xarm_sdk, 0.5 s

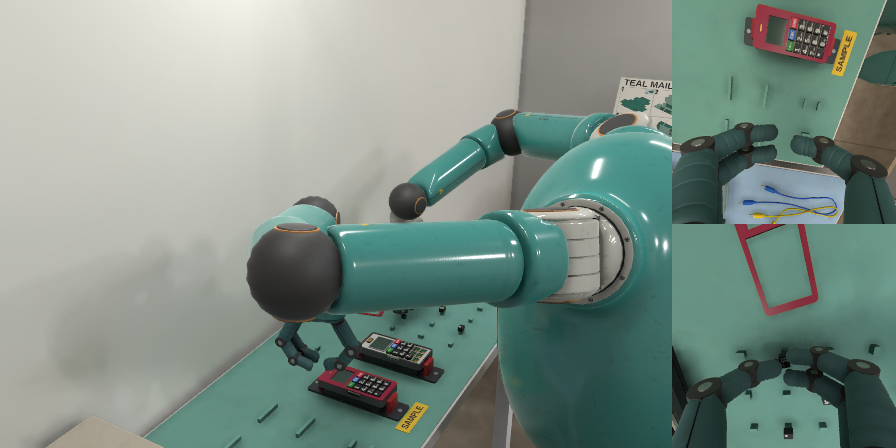R 399 -158 821, 0 1 -100, 0 -100 -1, 2, tips 0 -11 130, 12 10 132, -12 6 130. L 347 249 940, -1 0 -100, -99 -14 1, 12, tips 0 15 130, 12 -14 130, -12 -14 130. Base. Camera -147 1015 1555, 48 -79 -39, -86 -51 -2
right.set_servo_cartesian([398.9, -157.6, 821.4, -179.2, 0.1, -0.2])
right.set_gripper_position(15)
right.move_thumb(0.0, -10.9, 129.9)
right.move_index(11.5, 10.2, 131.7)
right.move_middle(-11.5, 6.5, 130.1)
left.set_servo_cartesian([347.4, 249.0, 940.5, 179.5, 0.0, -82.0])
left.set_gripper_position(80)
left.move_thumb(0.0, 15.1, 129.6)
left.move_index(11.5, -13.9, 130.4)
left.move_middle(-11.5, -14.0, 130.3)
base.move(0.0, 0.0, 0.0)

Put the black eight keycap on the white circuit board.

right.set_servo_cartesian([360.5, -91.0, 854.7, -179.4, -0.4, 35.6])
right.set_gripper_position(0)
right.move_thumb(0.0, -9.1, 128.5)
right.move_index(11.5, 7.2, 129.7)
right.move_middle(-11.5, 7.1, 129.8)
left.set_servo_cartesian([347.4, 249.1, 940.5, 179.6, 0.0, -82.0])
left.set_gripper_position(77)
left.move_thumb(0.0, 15.9, 129.7)
left.move_index(11.5, -14.4, 130.5)
left.move_middle(-11.5, -13.5, 130.2)
